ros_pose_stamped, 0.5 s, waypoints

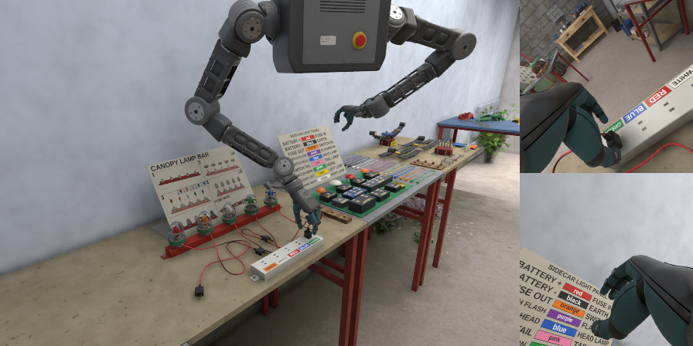R 318 -273 326, 57 10 -82, 80 15 58, 42, tips 15 18 124, 24 75 126, 6 75 125, -10 40 66. L -110 103 67, -1 -9 -100, 92 40 -5, 29, tips 15 -17 124, 15 -77 126, 6 -45 81, -10 -40 66. Base. Camera -951 530 588, 90 -28 -32, -31 -95 -2
right_pose: {position: {x: 0.3181, y: -0.2726, z: 0.3261}, orientation: {x: 0.610, y: 0.733, z: 0.231, w: 0.195}}
right_gripper: {position: 0.0421}
right_thumb: {thumb_x: 0.0151, thumb_y: 0.0180, thumb_z: 0.1245}
right_index: {index_x: 0.0235, index_y: 0.0751, index_z: 0.1258}
right_middle: {middle_x: 0.0064, middle_y: 0.0751, middle_z: 0.1248}
right_ring: {ring_x: -0.0098, ring_y: 0.0401, ring_z: 0.0659}
left_pose: {position: {x: -0.1100, y: 0.1032, z: 0.0667}, orientation: {x: 0.546, y: 0.837, z: -0.042, w: 0.019}}
left_gripper: {position: 0.0287}
left_thumb: {thumb_x: 0.0151, thumb_y: -0.0172, thumb_z: 0.1243}
left_index: {index_x: 0.0151, index_y: -0.0766, index_z: 0.1255}
left_middle: {middle_x: 0.0062, middle_y: -0.0451, middle_z: 0.0809}
left_ring: {ring_x: -0.0102, ring_y: -0.0404, ring_z: 0.0662}
base: {forward: 0.0000, left: 0.0000, turn_left: 0.000}

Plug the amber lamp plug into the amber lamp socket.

right_pose: {position: {x: 0.3186, y: -0.2731, z: 0.3254}, orientation: {x: 0.610, y: 0.732, z: 0.231, w: 0.195}}
right_gripper: {position: 0.0416}
right_thumb: {thumb_x: 0.0149, thumb_y: 0.0177, thumb_z: 0.1245}
right_ring: {ring_x: -0.0099, ring_y: 0.0411, ring_z: 0.0648}
left_pose: {position: {x: -0.1039, y: 0.1223, z: 0.1267}, orientation: {x: 0.467, y: 0.884, z: -0.027, w: -0.002}}
left_gripper: {position: 0.0279}
left_thumb: {thumb_x: 0.0149, thumb_y: -0.0173, thumb_z: 0.1243}
left_index: {index_x: 0.0149, index_y: -0.0769, index_z: 0.1253}
left_middle: {middle_x: 0.0063, middle_y: -0.0442, middle_z: 0.0765}
left_ring: {ring_x: -0.0101, ring_y: -0.0404, ring_z: 0.0663}
base: {forward: -0.0002, left: 0.0005, turn_left: 0.000}
